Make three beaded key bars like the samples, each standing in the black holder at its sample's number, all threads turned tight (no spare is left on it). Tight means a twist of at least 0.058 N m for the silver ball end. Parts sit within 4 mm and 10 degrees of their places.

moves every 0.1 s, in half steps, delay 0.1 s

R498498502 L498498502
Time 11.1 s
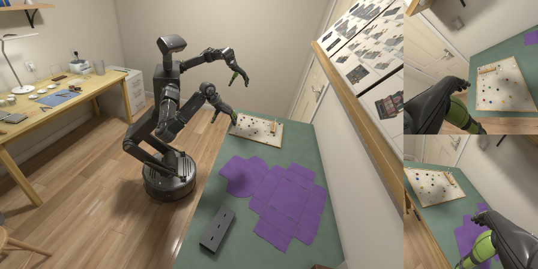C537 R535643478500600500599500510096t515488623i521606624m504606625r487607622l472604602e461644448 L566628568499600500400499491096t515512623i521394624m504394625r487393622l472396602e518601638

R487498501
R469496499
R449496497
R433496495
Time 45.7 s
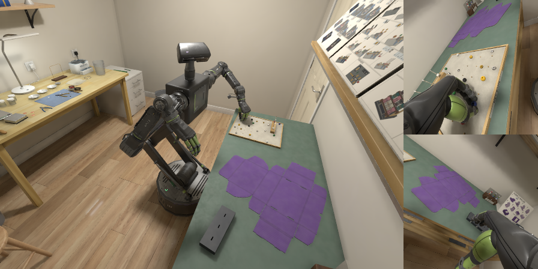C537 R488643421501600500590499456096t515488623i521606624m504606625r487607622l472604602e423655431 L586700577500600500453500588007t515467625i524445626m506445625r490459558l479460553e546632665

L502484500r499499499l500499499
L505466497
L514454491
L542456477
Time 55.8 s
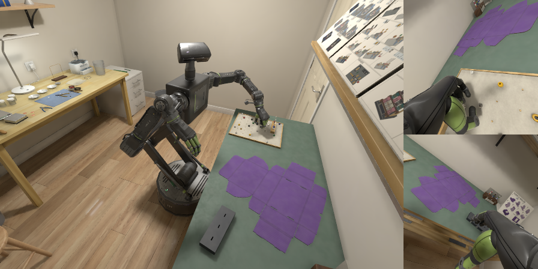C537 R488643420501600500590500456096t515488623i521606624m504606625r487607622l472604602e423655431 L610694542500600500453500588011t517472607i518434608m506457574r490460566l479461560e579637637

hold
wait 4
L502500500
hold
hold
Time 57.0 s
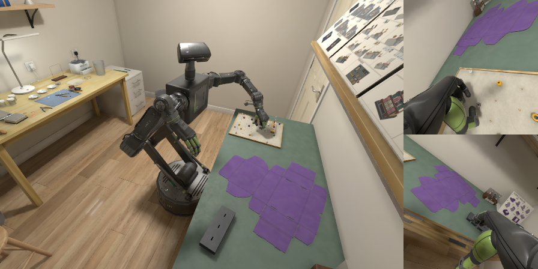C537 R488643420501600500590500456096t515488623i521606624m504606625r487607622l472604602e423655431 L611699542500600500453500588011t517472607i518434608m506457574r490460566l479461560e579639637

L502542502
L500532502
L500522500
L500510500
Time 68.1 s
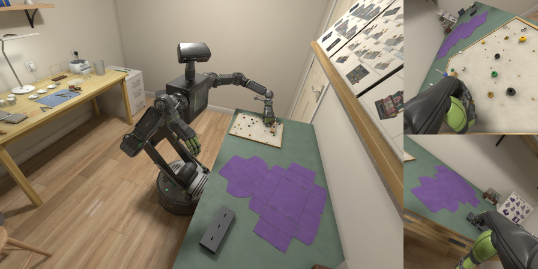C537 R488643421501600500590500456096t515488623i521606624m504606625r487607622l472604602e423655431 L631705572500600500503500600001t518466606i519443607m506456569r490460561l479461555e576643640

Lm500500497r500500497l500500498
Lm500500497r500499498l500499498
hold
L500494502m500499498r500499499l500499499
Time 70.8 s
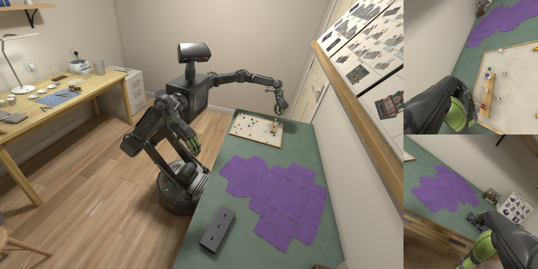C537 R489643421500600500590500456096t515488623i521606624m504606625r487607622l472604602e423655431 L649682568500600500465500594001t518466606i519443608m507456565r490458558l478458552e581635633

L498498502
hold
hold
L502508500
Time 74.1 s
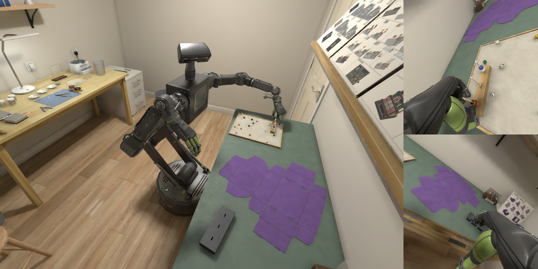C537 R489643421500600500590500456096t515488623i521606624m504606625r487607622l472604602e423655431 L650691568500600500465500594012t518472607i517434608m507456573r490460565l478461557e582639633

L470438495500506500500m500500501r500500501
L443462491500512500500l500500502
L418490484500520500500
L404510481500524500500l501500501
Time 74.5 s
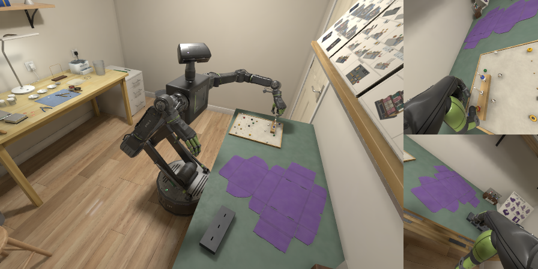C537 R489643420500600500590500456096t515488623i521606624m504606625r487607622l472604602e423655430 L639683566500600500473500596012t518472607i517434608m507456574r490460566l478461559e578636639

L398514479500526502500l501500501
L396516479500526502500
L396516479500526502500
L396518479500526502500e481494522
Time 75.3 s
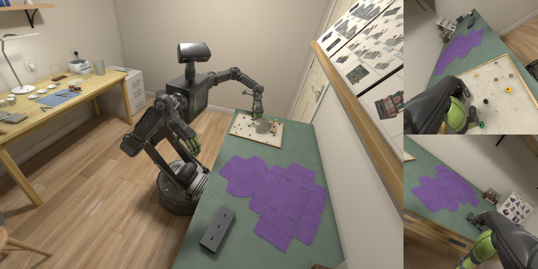C537 R488643421500600500590500456096t515488623i521606624m504606625r487607622l472604602e423655431 L595690557500600500510500599012t518472607i517434608m507456574r490460566l479461560e569636649

L400516480500524500500
L412514482500520502500
L428512484500518502500
L451508489500512502500
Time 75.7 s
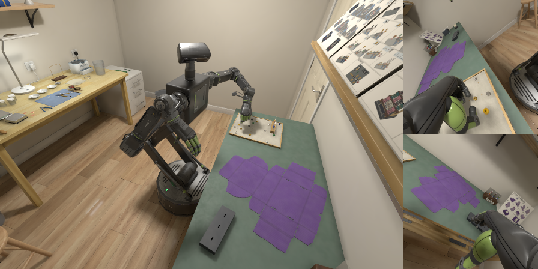C537 R488643421501600500590500456096t515488623i521606624m504606625r487607622l472604602e423655431 L577692553500600500524500597012t518472607i517434608m507456574r490460566l479461560e569637649

L468504495500508502500
L484502498
hold
hold
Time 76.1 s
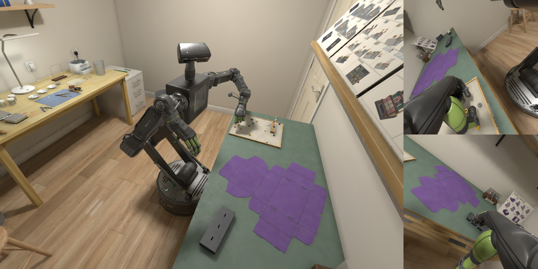C537 R488643421501600500590500456096t515488623i521606624m504606625r487607622l472604602e423655431 L571694552499600500529500596012t518472607i517434608m507456574r490460566l479461560e570638648

L502498500
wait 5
L502500500
hold
L502500500
hold
hold
L502520502
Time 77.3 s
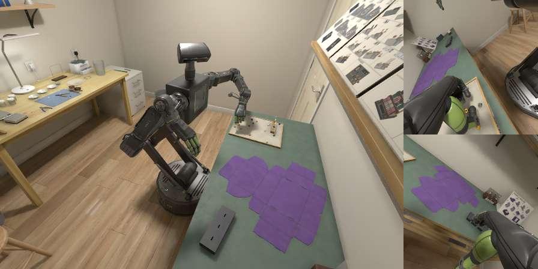C537 R488643421501600500590500456096t515488623i521606624m504606625r487607622l472604602e423655431 L571694552499600500529500596012t518472606i517434608m507456574r490460566l479461560e570638648

L502540502
L502546502
L502540502
L500532502
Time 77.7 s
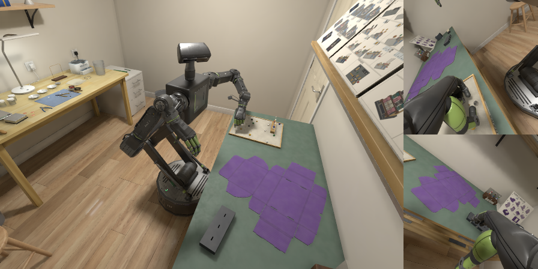C537 R488643421501600500590500456096t515488623i521606624m504606625r487607622l472604602e423655431 L572701552499600500529500596012t518472606i517434608m507456574r490460566l479461560e570641648

L500522500
L500512502
L502504502
hold
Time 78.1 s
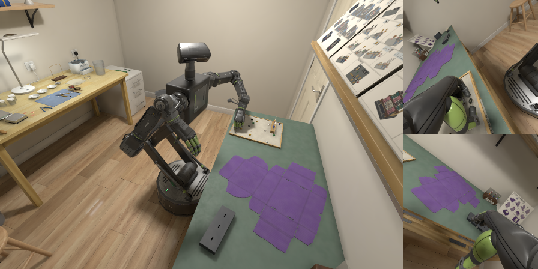C537 R488643420501600500590500456096t515488623i521606624m504606625r487607622l472604602e423655431 L571705552499600500529500596011t518472606i518434607m507456574r490460566l479461560e570642647

hold
Lt500495500i501504501
hold
Li500504501
Li500504501
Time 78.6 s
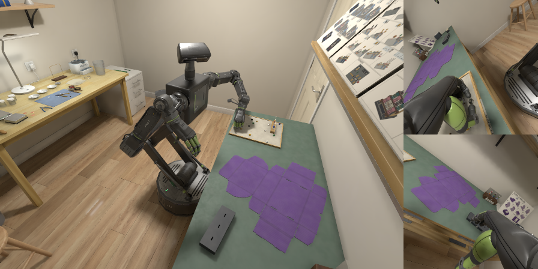C537 R488643420501600500590500456096t515488623i521606624m504606625r487607622l472604602e423655431 L571705552499600500529500596005t518468606i518438607m507456574r490460566l479461560e570642647

Lt500499500i500504501
Lt500498500i501504500
Lt500497500i501504500
Lt500497500i500504500
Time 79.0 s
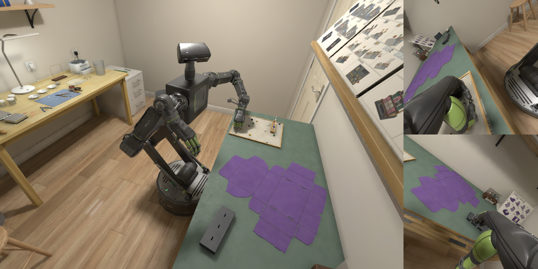C537 R488643420501600500590500456096t515488623i521606624m504606625r487607622l472604602e423655431 L571705552499600500529500596001t518465606i519442607m507456574r490460566l479461560e570642647

Lt500500499i500501500
Lt500498498i500503499m500500497r500500497l500500498
hold
Lt500497499m500500497r500500497l501500497
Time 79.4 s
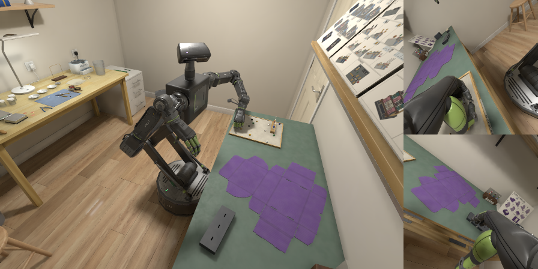C537 R488643420501600500590500456096t515488623i521606624m504606625r487607622l472604602e423655431 L571705552499600500529500596001t517465606i518442607m507456571r490460563l479461558e570642647

Lm500500497r500500497
Lm500500497r500500497l501500498
Li501503499m500500497r500500497l500500498
Lt501497499m500500497r500500497l500500498
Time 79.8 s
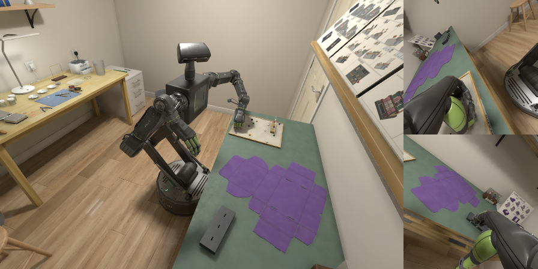C537 R488643420501600500590500456096t515488623i521606624m504606625r487607622l472604602e423655431 L571705552499600500529500596001t517465606i519442607m507456568r490460561l479461555e570642647

L502498502
L502488502m500499498r500499498l500499498
L506472501
L516456502500498500500
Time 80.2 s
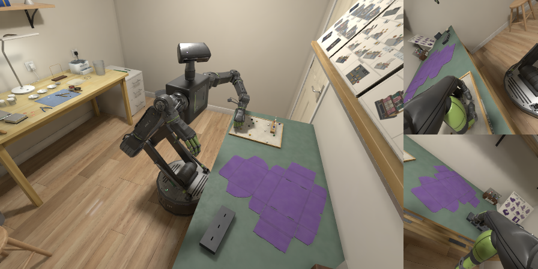C537 R488643421501600500590500456096t515488623i521606624m504606625r487607622l472604602e423655431 L572702552499600500529500596001t518465606i519442607m507455565r490459558l479460553e570641648

L542452497500492500500i500504499m500500499r499498499l500499499e504480501
L575458492500482500500
L601466490500478500500
L608470491500476500500
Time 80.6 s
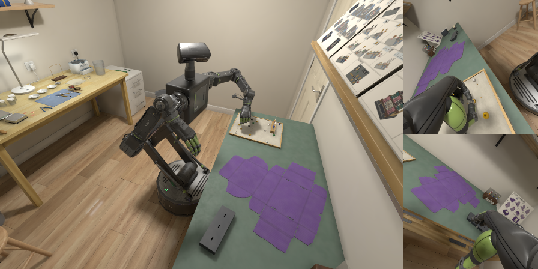C537 R488643421501600500590500456096t515488623i521606624m504606625r487607622l472604602e423655431 L586694551499600500518500598001t518466606i518443608m507455564r490458557l478459552e572638646

L611468490500476500500
L608466491500476500500
L608466491500476498500e525488469
L607468491500476498500
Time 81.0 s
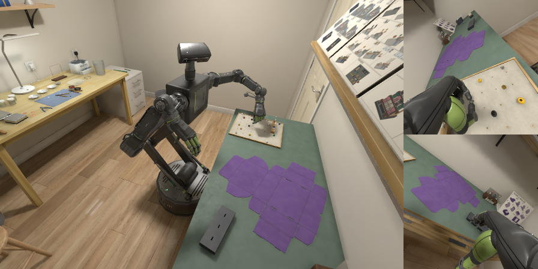C537 R488643421501600500590500456096t515488623i521606624m504606625r487607622l472604602e423655431 L609687549499600500501500600001t518466606i518443608m507455564r490458557l478459552e578637639

L609468489500476498500
L608468491500476498500
L600472491498478498500
L583482494500480498500
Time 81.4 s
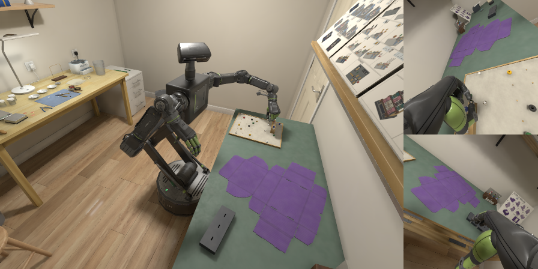C537 R489643420500600500590500456096t515488623i521606624m504606625r487607622l472604602e423655431 L632681546499600500484500599001t518466606i518443608m507455564r490458557l478459552e584636629

L558496496500486498500
L529508498e505498487
L508514500
hold
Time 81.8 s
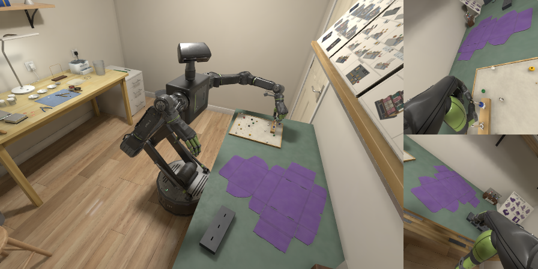C537 R489643420500600500590500456096t515488623i521606624m504606625r487607622l472604602e423655431 L640682545500600500478500597001t518466606i518443608m507455564r490458557l478459552e586635624

hold
hold
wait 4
L497498503
hold
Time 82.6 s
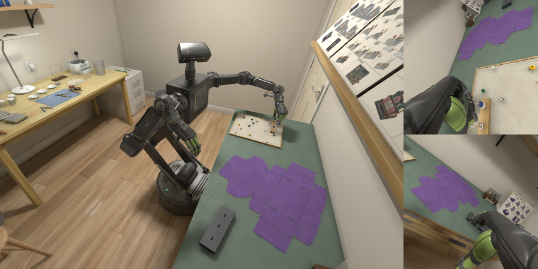C537 R489643420500600500590500456096t515488623i521606624m504606625r487607622l472604602e423655431 L640682546500600500478500597001t518466606i518443608m507455564r490458557l478459552e586635625

hold
hold
L501508496
L502516492
L501518494
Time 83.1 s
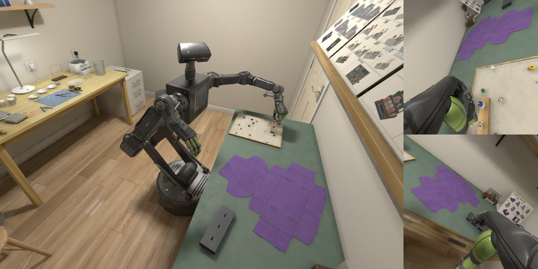C537 R489643420500600500590500456096t515488623i521606624m504606625r487607622l472604602e423655431 L640683545500600500478500597001t518466606i518443608m507455564r490458557l478459552e586636624

L500516500
hold
hold
hold
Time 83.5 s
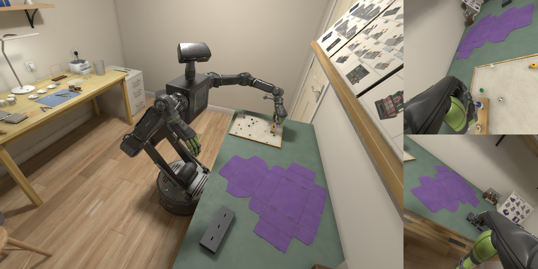C537 R489643420500600500590500456096t515488623i521606624m504606625r487607622l472604602e423655431 L640686545500600500478500597001t518466606i518443608m507455564r490458557l478459552e586637624

L498514500
L498528500
L500532502
L500522502
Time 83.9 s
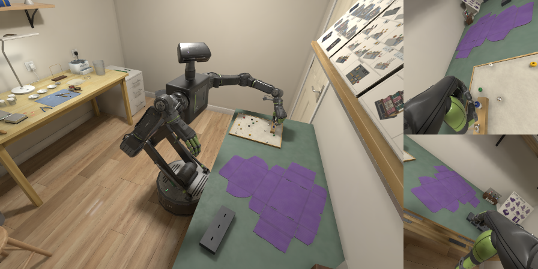C537 R489643420500600500590500456096t515488623i521606624m504606625r487607622l472604602e423655431 L640691545500600500478500597001t518466606i518443608m507455564r490458557l478459552e586639624

L500510502
hold
hold
hold
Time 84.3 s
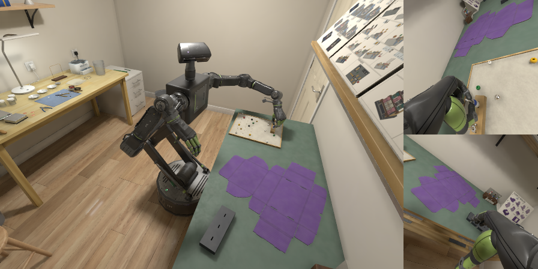C537 R489643420500600500590500456096t515488623i521606624m504606625r487607622l472604602e423655431 L640692545500600500478500597001t518466606i518443608m507455564r490458557l478459552e586640623

Lt500498500i501502499
Lt500499500i500501500
Lt500502500i499498500
Lt500505500i499495500
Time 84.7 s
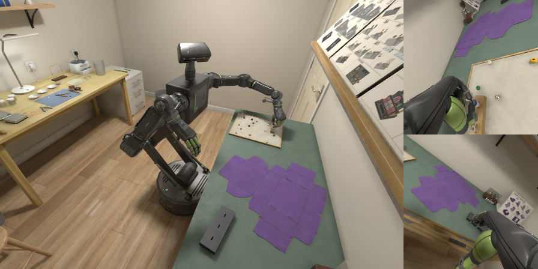C537 R489643420500600500590500456096t515488623i521606624m504606625r487607622l472604602e423655431 L640692545500600500478500597002t518466607i518443608m507455564r490458557l478459552e586640623

Lt500508500i499491499m500501502r500500502l500500502
Lt500505500i499493500m500501505r500502503l501502503
Lt500502500m500500506r501503504l501502503
Lm500500506r500501503l500501502
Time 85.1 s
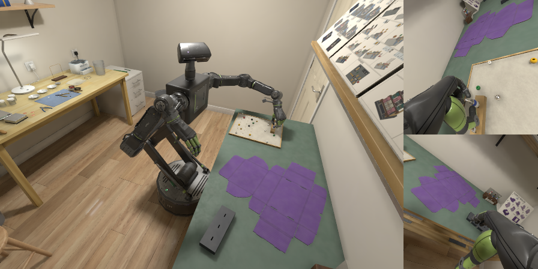C537 R489643420500600500590500456096t515488623i521606624m504606625r487607622l472604602e423655431 L640692545500600500478500597012t518472606i517434608m507457568r490459560l478460554e586640623

L498488502m499500505r500500502l500500502
L498468502r500500502
L500448502r500501503l500500502
L500438502r500500502e502472500
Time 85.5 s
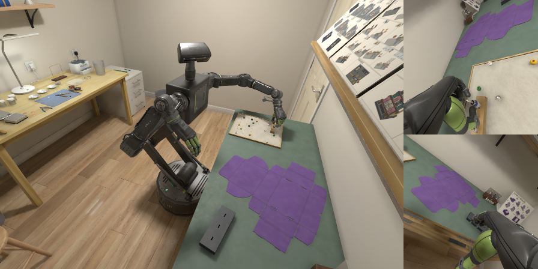C537 R489643420500600500590500456096t515488623i521606624m504606625r487607622l472604602e423655431 L640688545500600500478500597012t518472607i517434608m506457574r490460563l478460557e586638624

L500444502r500500502l500500502e502474498
L500458502r500500502e500484500
L500476500l501500501e500488500
L500490500l501500501e500494498
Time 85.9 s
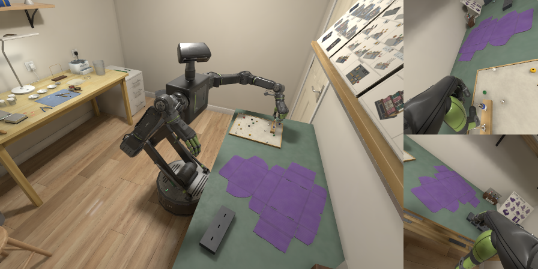C537 R489643420500600500590500456096t515488623i521606624m504606625r487607622l472604602e423655431 L640678545500600500478500597012t518472607i517434608m506457574r490460566l478461559e586634624

hold
hold
hold
Lt500500501i500499502m500500501
Lt500506509i499491511m500499511
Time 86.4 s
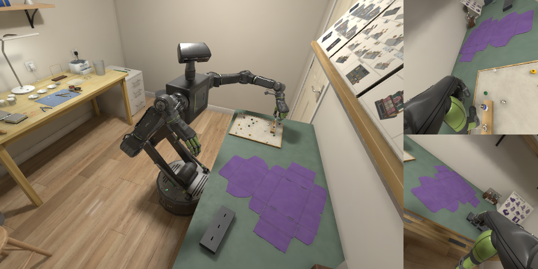C537 R489643420500600500590500456096t515488623i521606624m504606625r487607622l472604602e423655431 L640677544500600500478500597012t518472607i517433608m506457574r490460566l479461559e587633624

Lt500520517i501478517m499487534
Lt499532515i505468513m499458547
Lt500532506i504475504m501446536
Lt498519500i505489500m502453515
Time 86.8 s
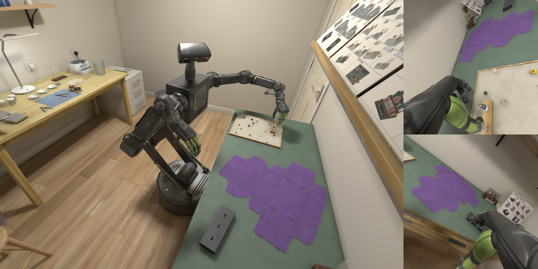C537 R489643420500600500590500456096t515488623i521606624m504606625r487607622l472604602e423655431 L640677544500600500478500597088t518507624i521399626m506410626r490460566l479461559e587634624

Lt498509498i503495498m501474501
Lm500490499
hold
hold
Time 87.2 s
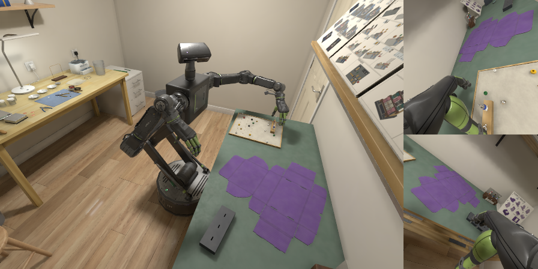C537 R489643420500600500590500456096t515488623i521606624m504606625r487607622l472604602e423655431 L640677544500600500478500597096t516513623i523394624m506394625r490460566l479461559e587634624

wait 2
L498496500500496500500t499486502i500513502m500509500
L497494495500492500500t499482502i500517502m500512500
L498496491500488500500t500484501i500515501m500512500
L496502489498486500500t500489500i500511500m500512500
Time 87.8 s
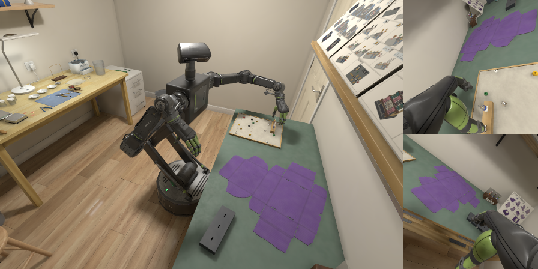C537 R489643420500600500590500456096t515488623i521606624m504606625r487607622l472604602e423655431 L640677543500600500473500596073t515496625i523410626m506406625r490460566l479461559e586633624

L497504487498484500500t500488500i500510500m500512500
L496506489500484500500t500486500i500511500m500512500
L496506489500486500500t500488500i500511500m500512500
L497504487500486500500t500491500i500512500m500512500
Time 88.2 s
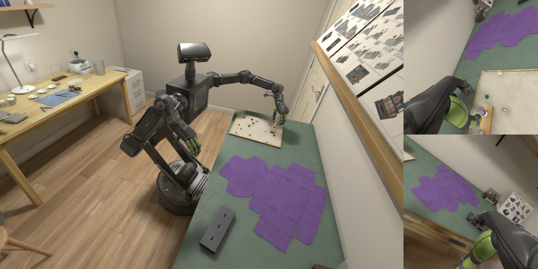C537 R489643420500600500590500456096t515488623i521606624m504606625r487607622l472604602e423655431 L639678540500600500462500593043t515481625i523424626m506421625r490460566l479461559e586633624

L497504487500484500500t500491500m500512500
L497504487500484500500t500497500i500506500m500505500
L496506489498484500500t500496500i500504500m500505500
L496506489498486498500t500497499i500503499m500502499r500499499
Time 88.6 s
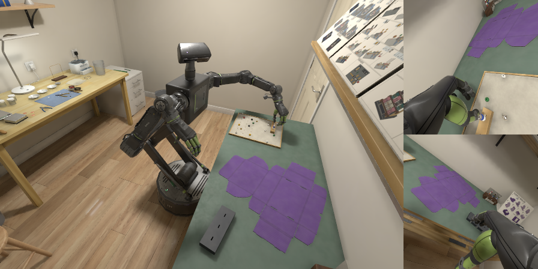C537 R489643420500600500590500456096t515488623i521606624m504606625r487607622l472604602e423655431 L639680537500600499452500587027t515474625i523433626m506431625r490460566l479461559e587633623

L496506489500486500500t501493498i500505499m500504499r500500497l500500498
L497504487500486500500t500499500i501500500m500501500r500499500l500501500
L498506489500484500500r500500501l500500501
L498506491500484500500l500500501
